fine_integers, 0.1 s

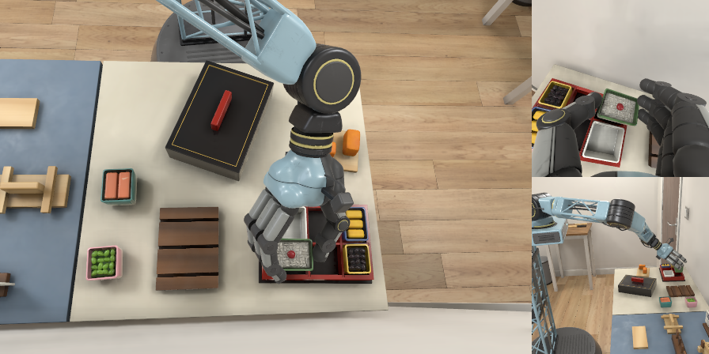R 883 20 113, 73 -15 -67, 3 -97 25, 61, tips 0 -44 176, 30 40 178, 0 40 178, -30 43 178. Camera 939 -83 703, -31 12 -94, 16 98 7
88343,1961,11318,26807,1872,11576,6057,0,-4391,17556,3034,4042,17804,0,3996,17781,-3034,4283,17832

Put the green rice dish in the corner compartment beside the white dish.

88471,1955,10654,26774,1939,11670,5855,0,-4190,17545,3034,4123,17772,0,4032,17795,-3034,3947,17801
